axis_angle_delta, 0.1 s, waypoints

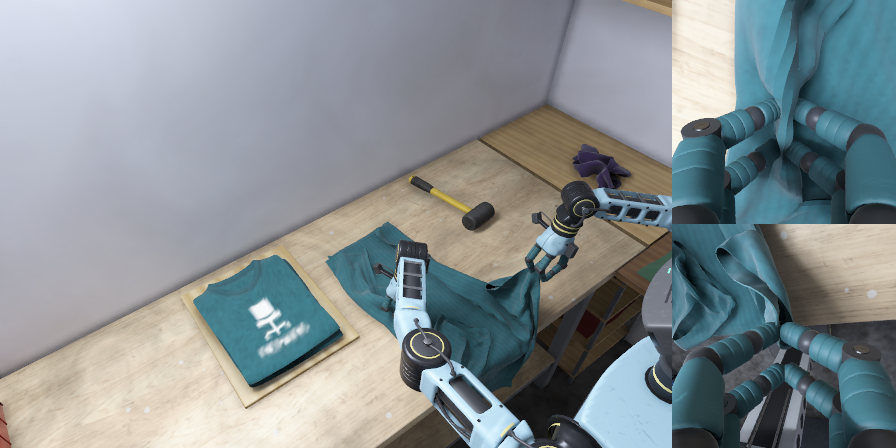R 420 -210 1045, 0 25 -97, -18 -95 -25, 0, tips 18 -9 129, 19 5 128, -19 5 128, -19 -5 128. L 606 87 917, 6 10 -99, 32 -94 -8, 1, tips 19 10 128, 19 -7 128, -19 -9 128, -19 8 128. Base. Camera 1 625 2049, 61 -37 -71, -56 -83 -5

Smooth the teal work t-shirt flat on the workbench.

right position: 0.0 0.0 0.0; rotation: -0.33 0.03 0.94 0.7; gripper: 0.1; thumb: 0.0 1.9 -1.1; index: 0.0 -2.5 -1.6; middle: 0.0 -2.6 -1.8; ring: 0.0 2.6 -1.8
left position: -0.2 -0.3 0.3; rotation: 0.14 0.09 -0.99 6.6; gripper: 0.0; thumb: 0.0 -1.8 -0.9; index: 0.0 2.5 -1.5; middle: 0.0 2.6 -1.6; ring: 0.0 -2.5 -1.6
base: 0.0 0.0 0.0
